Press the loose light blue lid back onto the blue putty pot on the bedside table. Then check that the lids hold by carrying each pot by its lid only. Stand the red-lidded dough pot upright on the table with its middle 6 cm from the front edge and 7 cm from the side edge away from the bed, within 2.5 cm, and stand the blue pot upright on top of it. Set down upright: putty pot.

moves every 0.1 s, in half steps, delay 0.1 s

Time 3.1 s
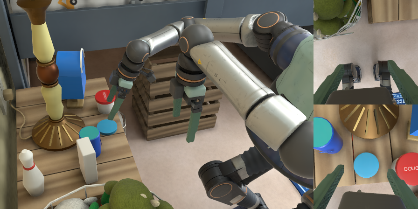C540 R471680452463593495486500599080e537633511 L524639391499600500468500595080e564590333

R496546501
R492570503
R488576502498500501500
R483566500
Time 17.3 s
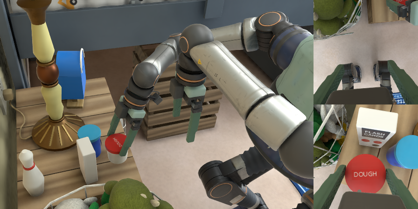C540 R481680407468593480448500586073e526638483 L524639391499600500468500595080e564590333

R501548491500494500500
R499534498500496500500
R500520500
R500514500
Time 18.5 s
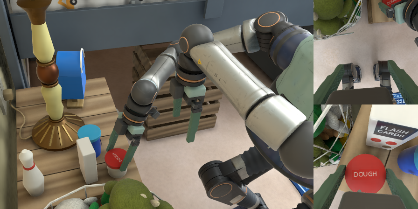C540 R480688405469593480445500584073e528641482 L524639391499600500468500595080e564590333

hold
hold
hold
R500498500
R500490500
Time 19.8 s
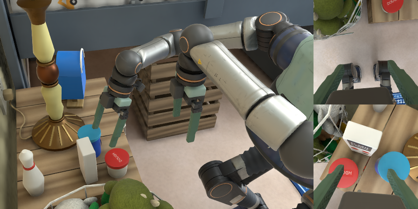C540 R469673416471593476435500576080e526634487 L524639391499600500468500595080e564590333

R452500543500492500500
R466502529
R479500518500498500500
R490500508
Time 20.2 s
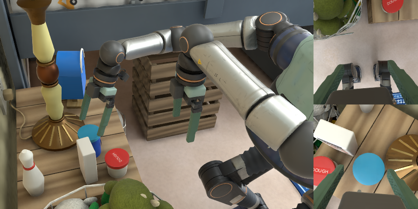C540 R460673424473593474431501572080e526631489 L524639391499600500468500595080e564590333

hold
R500500500
hold
R500504500
R497514497
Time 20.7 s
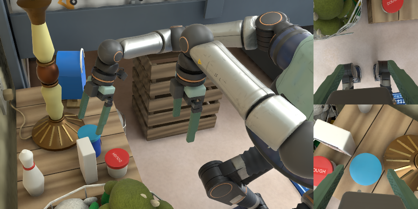C540 R459673425473593474431501572080e526631489 L524639391499600500468500595080e564590333

R496524495
R495532493503500501500
R496534495
R497526497
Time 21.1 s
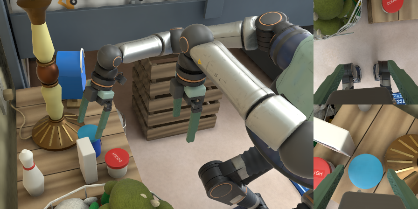C540 R459678424473593475431499572080e526634487 L524639391499600500468500595080e564590333

R497516499
hold
hold
R500500500
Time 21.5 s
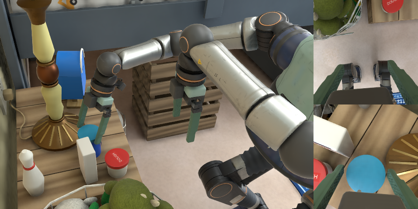C540 R458681423473593475431499572080e526635487 L524639391499600500468500595080e564590333

hold
R500500500500502500485
hold
hold
hold
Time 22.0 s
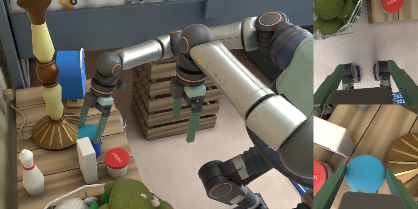C540 R458681423472593475432499573070e526635487 L524639391499600500468500595080e564590333

hold
R500502500500500500494
R500496500
R500486500
R500466500
R500444500e493472505
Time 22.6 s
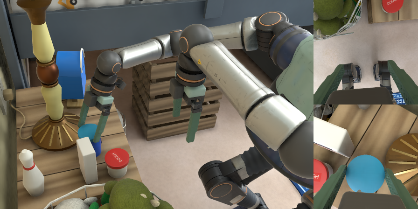C540 R458678423472593475432499573070e526633487 L524639391500600500468500595080e564590333

R509428497
R529424492
R551438481
R570468464497500499500
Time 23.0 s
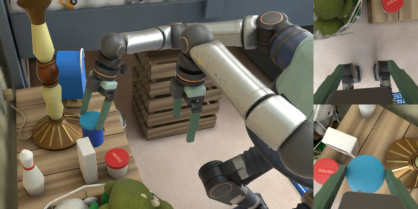C540 R464663421472593475432499573070e524628489 L524639391499600500468500595080e564590333

R575492449
R568502441
R553502440
R532500454
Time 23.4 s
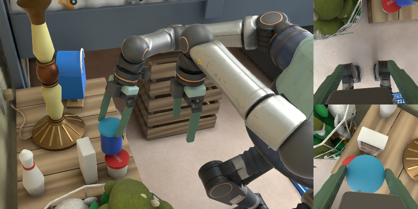C540 R479662409473593474432500573070e524630485 L524639391500600500468500595080e564590333

R517498470
hold
R501500497
hold
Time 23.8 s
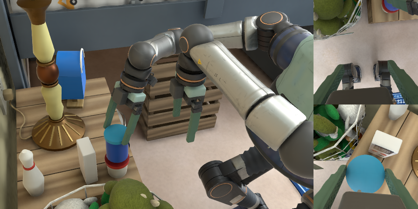C540 R481662405473593474432500573070e524630482 L524639391499600500468500595080e564590333

hold
R498508501
R498516501
R498518501
R500514500
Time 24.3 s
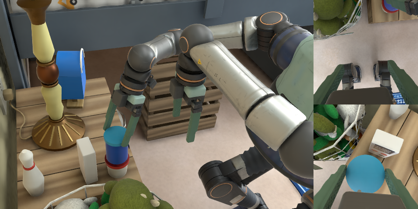C540 R481664405473593474432500573070e524631482 L524639391499600500468500595080e564590333

R500508500
hold
hold
R500500500500500500500
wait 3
R500500500500500500510
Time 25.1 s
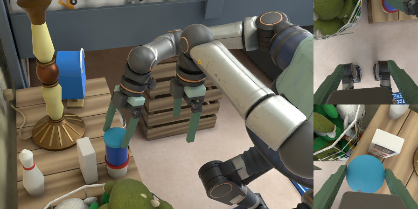C540 R480665405472593474432500573070e524632483 L524639391499600500468500595080e564590333

hold
hold
hold
R500496500
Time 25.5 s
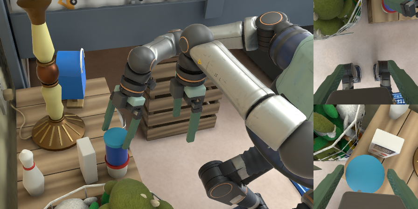C540 R480665405472593474432500573080e524632483 L524639391499600500468500595080e564590333

R500484500
R501464502
R507438506
R510418511
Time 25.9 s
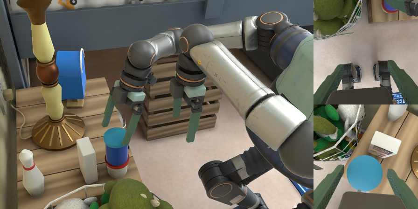C540 R481659406472593474432500573080e524630482 L524639391499600500468500595080e564590333

R514410514
R514420514
R510442511
R507466506
